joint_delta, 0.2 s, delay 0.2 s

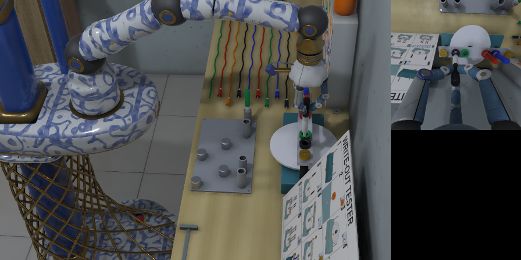R joints 17 49 10 50 -7 81 -69, 646 -135 258, 0 0 -100, 51 86 0, 10, tips 0 -13 146, 10 6 146, -12 7 146. Torso joints 574. Base. Camera 544 -1331 1302, -11 72 -68, 99 8 -7

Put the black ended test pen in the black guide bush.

R499510499500500487503490t500517490i479487485m521487485
